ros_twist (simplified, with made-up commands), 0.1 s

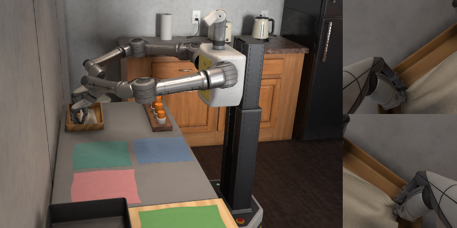R 773 -243 23, 0 0 -100, 100 0 0, 0, tips 17 41 135, 26 53 136, 5 55 135, -11 51 131. L 775 -40 22, -1 0 -100, -100 0 1, 0, tips 17 -41 134, 26 -54 136, 9 -54 135, -11 -52 132. Base. Camera 728 1896 853, -21 -90 -38, -98 21 3

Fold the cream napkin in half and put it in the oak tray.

right_twist: {linear: {x: -0.001, y: -0.001, z: 0.015}, angular: {x: 0.00, y: 0.00, z: 0.00}}
right_gripper: {position: 0.000}
right_thumb: {thumb_x: 0.000, thumb_y: 0.000, thumb_z: 0.000}
right_index: {index_x: 0.000, index_y: 0.000, index_z: 0.000}
right_middle: {middle_x: 0.000, middle_y: 0.000, middle_z: 0.000}
right_ring: {ring_x: 0.000, ring_y: 0.000, ring_z: 0.000}
left_twist: {linear: {x: 0.003, y: 0.000, z: 0.013}, angular: {x: 0.00, y: 0.00, z: 0.00}}
left_gripper: {position: 0.000}
left_thumb: {thumb_x: 0.000, thumb_y: 0.000, thumb_z: 0.000}
left_index: {index_x: 0.000, index_y: 0.000, index_z: 0.000}
left_middle: {middle_x: 0.000, middle_y: 0.000, middle_z: 0.000}
left_ring: {ring_x: 0.000, ring_y: 0.000, ring_z: 0.000}
cmd_vel: {linear: {x: 0.000, y: 0.000}, angular: {z: 0.00}}
